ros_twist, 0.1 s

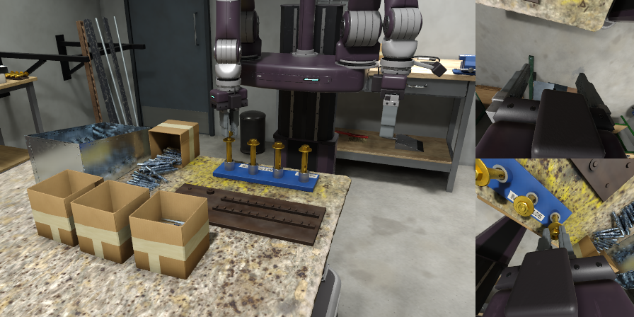R 346 -118 136, 1 0 -100, 78 -63 1, 18. L 388 305 215, 0 0 -100, -100 0 0, 94. Base. Camera 1328 311 509, -85 -35 -39, -37 93 -2

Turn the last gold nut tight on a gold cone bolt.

right_twist: {linear: {x: -0.004, y: -0.001, z: 0.001}, angular: {x: -0.05, y: 0.00, z: 2.11}}
right_gripper: {position: 0.010}
left_twist: {linear: {x: 0.000, y: 0.000, z: 0.000}, angular: {x: 0.00, y: 0.00, z: 0.00}}
left_gripper: {position: 0.094}
cmd_vel: {linear: {x: 0.000, y: 0.000}, angular: {z: 0.00}}
